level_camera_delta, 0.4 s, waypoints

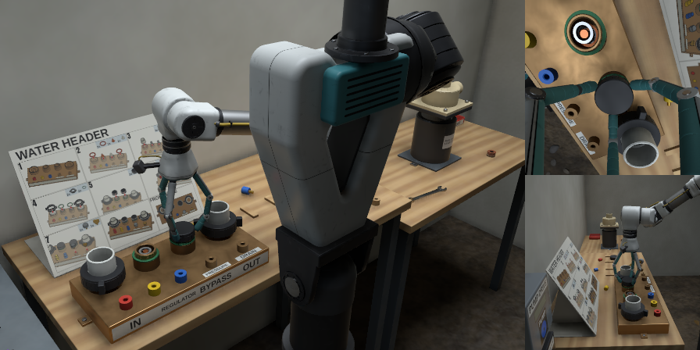R -175 688 1030, 0 100 0, 24 0 97, 55, tips 0 -32 199, 30 18 200, -29 18 199. Base. Camera 787, 1 47 88, 100 -1 0

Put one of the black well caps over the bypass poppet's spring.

R500499502500441499506t500495500i502501500m498501500 B500500500
